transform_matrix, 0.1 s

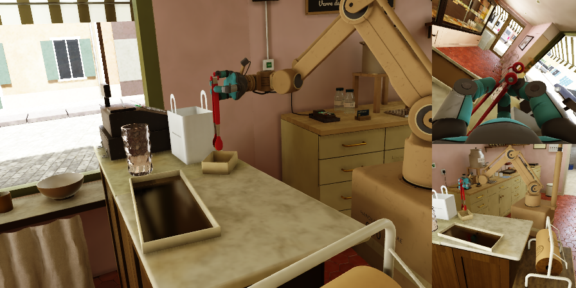R 532 -432 296, 96 28 -1, 28 -95 11, 18, tips 0 -26 118, 14 8 114, -14 8 114. Camera 747 740 410, -17 -95 -26, -98 19 -7
matrix: -0.027 0.282 0.959 0.532 0.110 -0.953 0.283 -0.432 0.994 0.113 -0.006 0.296; gripper: 0.018; thumb: 0.000 -0.026 0.118; index: 0.014 0.008 0.114; middle: -0.014 0.008 0.114

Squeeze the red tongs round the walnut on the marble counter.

matrix: -0.027 0.282 0.959 0.532 0.110 -0.953 0.283 -0.433 0.994 0.113 -0.006 0.291; gripper: 0.003; thumb: 0.000 -0.013 0.110; index: 0.006 0.004 0.106; middle: -0.006 0.003 0.107
